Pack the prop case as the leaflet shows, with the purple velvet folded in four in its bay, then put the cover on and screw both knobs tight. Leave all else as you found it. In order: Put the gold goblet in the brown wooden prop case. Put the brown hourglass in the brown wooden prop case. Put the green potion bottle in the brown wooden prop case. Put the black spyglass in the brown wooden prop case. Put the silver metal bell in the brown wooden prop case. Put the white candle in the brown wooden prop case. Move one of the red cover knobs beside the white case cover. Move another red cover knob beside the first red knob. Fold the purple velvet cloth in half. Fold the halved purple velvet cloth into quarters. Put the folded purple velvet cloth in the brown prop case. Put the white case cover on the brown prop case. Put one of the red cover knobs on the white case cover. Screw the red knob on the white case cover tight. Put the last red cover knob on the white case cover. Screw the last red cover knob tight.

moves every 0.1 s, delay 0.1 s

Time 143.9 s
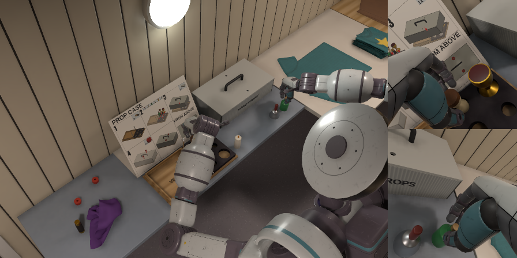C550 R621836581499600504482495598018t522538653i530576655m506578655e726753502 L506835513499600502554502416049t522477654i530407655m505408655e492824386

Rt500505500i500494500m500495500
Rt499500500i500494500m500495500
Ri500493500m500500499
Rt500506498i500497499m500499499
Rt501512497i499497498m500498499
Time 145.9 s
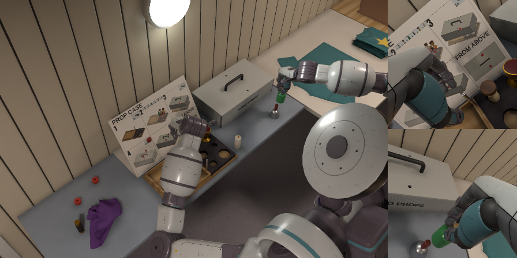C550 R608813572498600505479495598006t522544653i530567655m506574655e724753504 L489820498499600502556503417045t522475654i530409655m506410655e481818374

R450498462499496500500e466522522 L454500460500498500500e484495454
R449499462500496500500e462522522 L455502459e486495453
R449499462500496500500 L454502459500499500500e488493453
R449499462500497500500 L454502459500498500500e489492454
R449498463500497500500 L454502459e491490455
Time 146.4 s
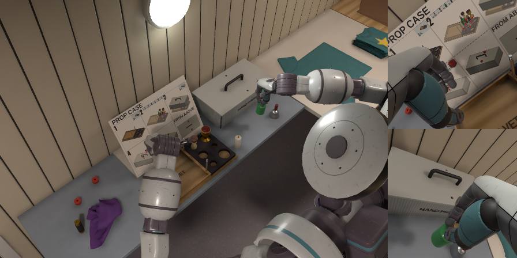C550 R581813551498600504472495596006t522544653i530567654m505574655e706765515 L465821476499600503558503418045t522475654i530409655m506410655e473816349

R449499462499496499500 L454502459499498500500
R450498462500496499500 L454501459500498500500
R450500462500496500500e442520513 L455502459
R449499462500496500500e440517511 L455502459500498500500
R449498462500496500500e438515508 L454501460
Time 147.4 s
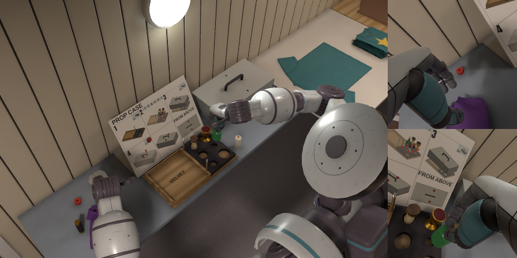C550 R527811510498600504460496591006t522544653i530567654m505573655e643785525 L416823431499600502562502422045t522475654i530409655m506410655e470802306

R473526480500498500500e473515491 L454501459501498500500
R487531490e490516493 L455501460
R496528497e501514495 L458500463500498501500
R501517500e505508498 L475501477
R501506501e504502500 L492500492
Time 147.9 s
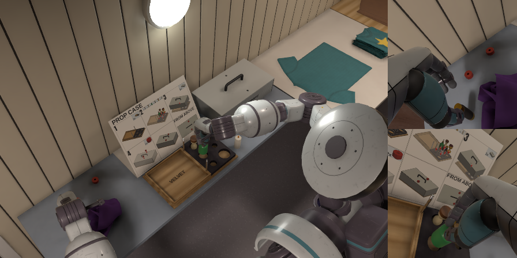C550 R514823500499600504457496590006t522544653i530567654m505574655e629792521 L392824409499600503565503424045t522475654i530409655m506410655e470795295

hold
hold
L500500500
hold
R500501500
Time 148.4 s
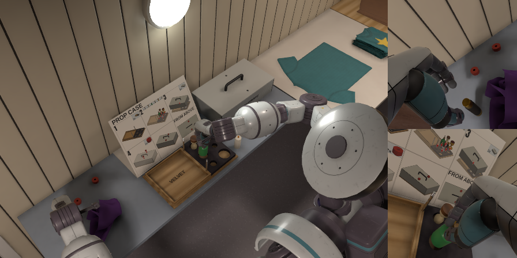C550 R514825500498600504457496590006t522544653i530567654m505574655e630792521 L390824407498600502565503424045t522475654i530409655m506410655e470794294

R501503500
R502504501
R502505501
R501505500
R500505500t499510497i500496499m501493497
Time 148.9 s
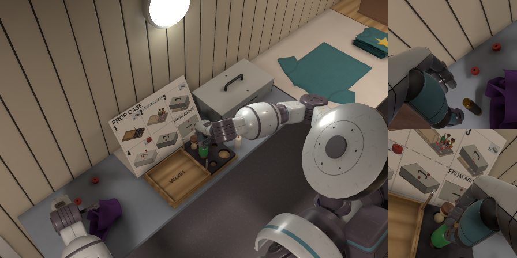C550 R515827501498600504457496590006t522544653i530567654m505574655e631793521 L390824407498600502565503424045t522475654i530409655m506410655e470794294

R500505500
R500505500
R500505500
R500506500
R500506500
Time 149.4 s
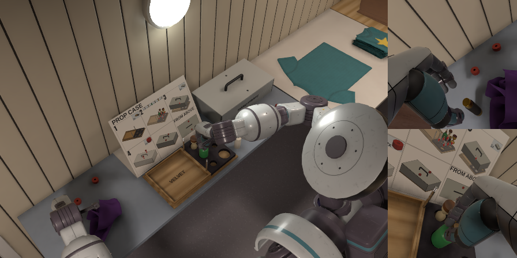C550 R515829501498600504457496590006t522544653i530567655m506574655e632794521 L390824407498600502565503424045t522475654i530409655m506410655e470794294

R500505500
R500505500
R500505500
R500505500
R500505500
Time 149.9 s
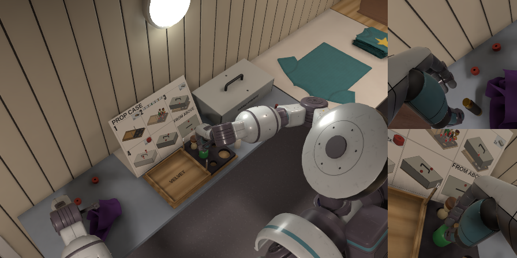C550 R515833501498600504457496590006t522544653i530567655m506574655e632796520 L390824407498600502565503424045t522475654i530409655m506410655e470794294

R500504500
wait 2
Rt500505498i500498499m500497498
Rt499500500i500500501m500499500
R500501500t500499500i500501500m500501500
Ri500501500
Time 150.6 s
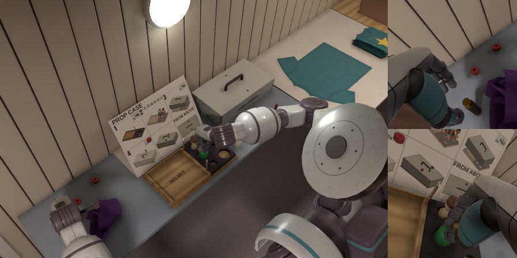C550 R515834501498600504457496590007t522543654i530567655m506574655e633797520 L390824407498600502565503424045t522475654i530409655m506410655e470794294

Ri500502499m500501500
Rt500499500m500502500
Rt500495500i500506500m500505500
Rt500491500i500514500m500509500
Rt500491500i500514500m500509500
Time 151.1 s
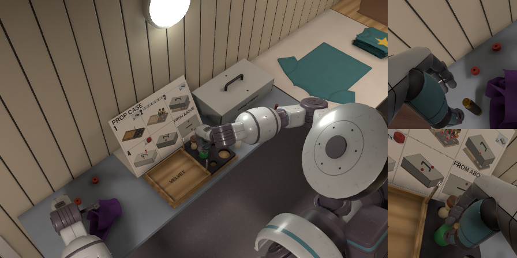C550 R515834501498600504457496590015t522540654i530572654m506578655e633797520 L390824407498600502565503424045t522475654i530409655m506410655e470794294

Rt500495500i500509500m500504500
Rm500500499
Rm500498500 L501503501t500497500i500502500m500502500
L504515505t500498500i500501500m500501500
L507527509t500494499i500503499m500502499
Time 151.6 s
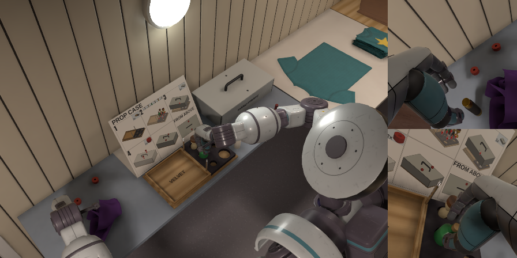C550 R515834501498600504457496590030t522533654i530583654m506583655e633797520 L390825408498600502565503424043t522474654i530410655m506410655e470794294

L506529508t500498500i500502500m500502500
L502524503t500498500i500501500m500501500
L501522500t500495499i500503500m500502500
L501521500t499500500i500501500
L500513500
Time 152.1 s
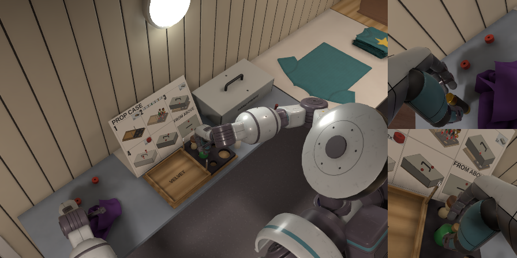C550 R515834501498600504457496590029t522533654i530583654m506583655e633797520 L392839410498600502565503424035t522469653i530413654m506413654e473800295

hold
Lt500501500
L500500500
Lt500498500i500501500m499501500
L500500500500501500500t500495500i500504500m499505500
Lt500495500m500505500
Lt500495500i500504500m500505500
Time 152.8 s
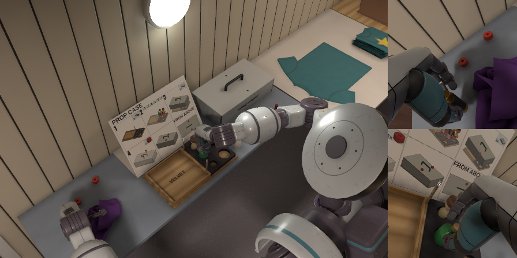C550 R515834501498600504457496590029t522533654i530583654m506583655e633797520 L392841410498600502565503424033t521469653i530414654m506415654e473801295

Lt500496500i500505500m500505500
L500500500500499500500t500496500m500505500
Lt500496500i500505500m500505500
Lt500495500i500505500m500505500
Lt500495500i500505500m500505500
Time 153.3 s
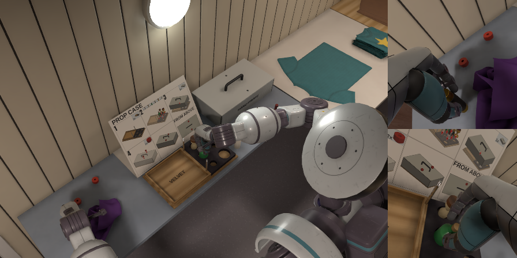C550 R515834501498600504457496590029t522533654i530583654m506583655e633797520 L392841410498600502565503424019t522462653i530421655m506423654e473801295

Lt500499500i500501500m500501500
Lt500495498i500502499m500501499
Lt501491497i500504498m500502498
L500500500500501500500t501488496i500506498
Lm501503499
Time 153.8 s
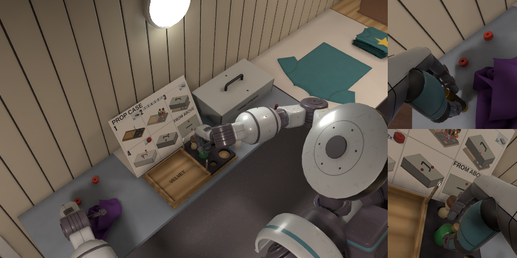C550 R515834501498600504457496590029t522533654i530583654m506583655e633797520 L392841410498600502565503424016t522460653i530424654m505425654e473801295

Li499506498m501504499
Lt500494499i499505499m500503499
L500500500500499500500m500503499
hold
Lt500493498i500504499
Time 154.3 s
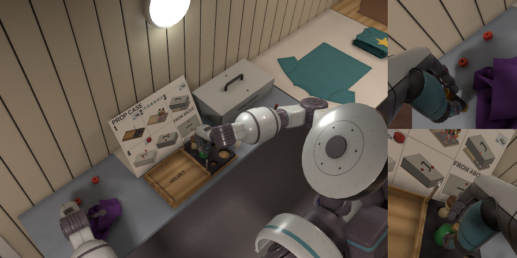C550 R515834501498600504457496590029t522533654i530583654m506583655e633797520 L392841410498600502565503424015t522460653i530424655m506425654e473801295

hold
R501497501t500499500i500501501m500502500 L500496500
R508483506t500497500i500503501m500504500e507489506 L501475501
R518470513500501500500i500503500e516482509 L505455504500501500500
R534476524500503500500e535482510 L518456513500504500500t500492498i500505498
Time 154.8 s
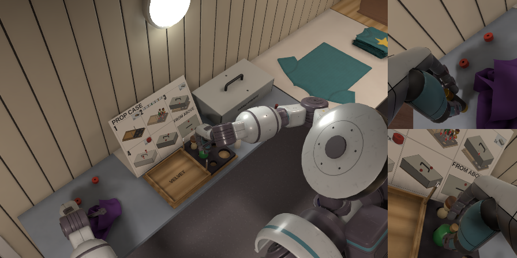C550 R516832502498600504457496590032t521532654i530584655m506584655e634795521 L392837410498600502565503424015t522460653i530424655m506425654e473800295

R548492532500504500500e553487507 L532471523500508500500
R553500538500504500500e562488504 L543486531500511499500t501491498m500503499
R553499539500504500500e563485501 L548491536500512499500t501490497i499506498
R552499537499505500500e562483498 L550496537500513500500
R552500537499505500500e561481495 L550495537500513500500m500504498
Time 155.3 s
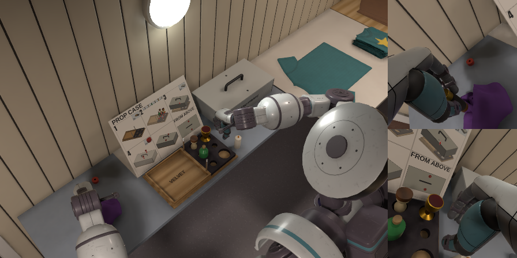C550 R539825519498600505463495593036t521530654i530586655m506587655e661787524 L409823423498600503553503415015t521460653i530424654m506425654e470798300

R552499537500504500500e559479492 L550494537500512499500
R553499538500504500500e557477489 L551495537499512499500
R553499538500504500500e555475486 L551494537500512499500
R552499538500504500500e552474484 L550494537500512499500
R552500537500504500500e549473482 L550495537500513499500
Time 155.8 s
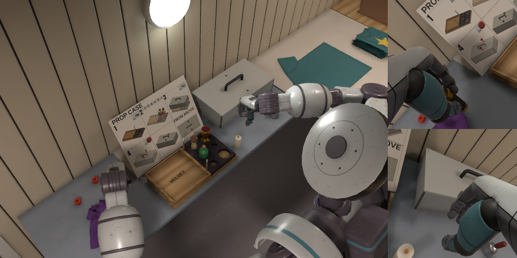C550 R568825539498600504470495595036t521530654i530586655m506587655e692775519 L436820443499600503532503405015t521460653i529424654m505425654e469804313

R552500537500505500500e545473481 L550495537500513500500
R553499538500505500500 L550494537500512500500
R553499537500504500500 L550494537500512499500
R553499538500504500500 L550494537500512499500
R549499535500504500500 L550495537500512499500
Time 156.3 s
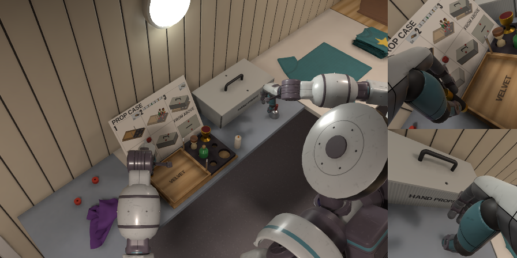C550 R596824560499600504478495597036t521530654i530586655m506587655e716761509 L463817464500600503510503401015t521460653i529424654m505425654e469809333

R530499522 L550495537500512500500
R510500508 L550494537500513500500
R500501500 L549494537501513499500
L549495536501512499500
L550494536500512500500
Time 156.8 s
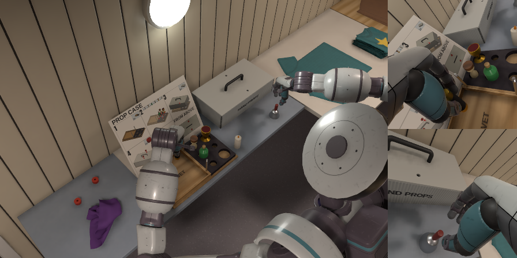C550 R609824570499600504481496598036t521530654i530586655m506587655e724754504 L490814484501600503486503401015t521460653i529424654m505425654e472812357

L551494537500512500500
L551494537501512500500
R500500500 L550495536501512499500
L547497535500512499500
L542505531500511500500
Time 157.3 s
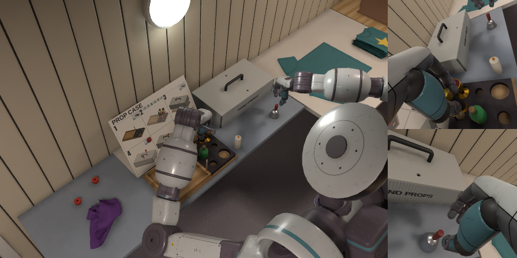C550 R609824569499600504481495598036t521530654i530586655m506587655e724754504 L517811504501600503464503407015t521460653i529424654m505425654e480811383

L528525520501507500500
L513542509
L502544501e506519487
L499533499
L499518499
